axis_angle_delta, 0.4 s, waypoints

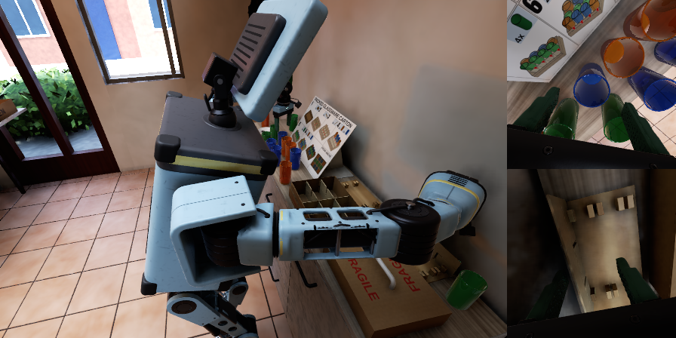R 644 -209 71, 0 0 -100, -100 -2 0, 64. L 440 580 143, 0 0 -100, -88 -48 0, 81. Base. Camera 26 -582 689, 17 81 -56, 97 -23 -3

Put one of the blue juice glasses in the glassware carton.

right position: 0.0 0.0 -1.5; rotation: 0.38 -0.46 -0.80 0.4; gripper: 2.4
base: 0.0 0.0 0.0
